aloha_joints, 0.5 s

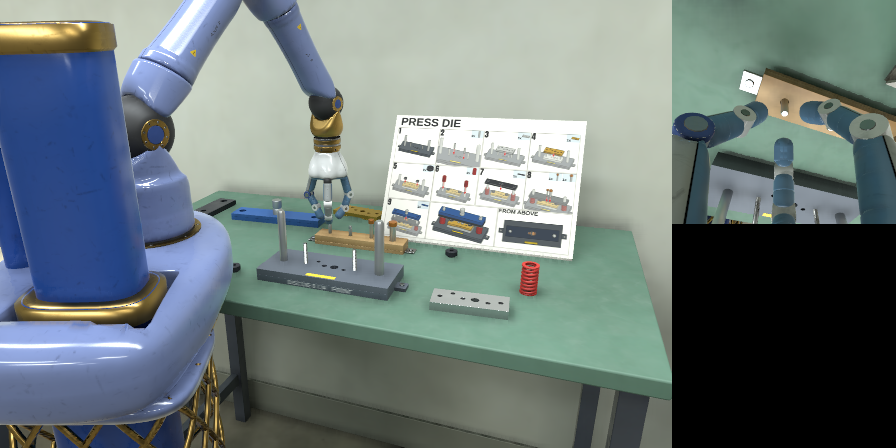R joints 40 36 -2 111 1 33 78, 383 -285 67, -1 0 -100, -50 -87 0, 32, tips 0 -24 147, 21 12 147, -21 12 147. Torso joints 583. Base. Camera -790 -335 469, 94 3 -34, 2 -100 -3
[0.699, 0.633, -0.027, 1.945, 0.021, 0.571, 1.357, 0.22, 0.000, -0.024, 0.147, 0.021, 0.012, 0.147, -0.021, 0.012, 0.147, 0.583, 0.000, 0.000, 0.000]

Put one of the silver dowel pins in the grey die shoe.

[0.700, 0.662, -0.026, 1.944, 0.022, 0.539, 1.348, 0.16, 0.000, -0.019, 0.147, 0.017, 0.010, 0.147, -0.017, 0.010, 0.147, 0.583, 0.000, 0.000, 0.000]
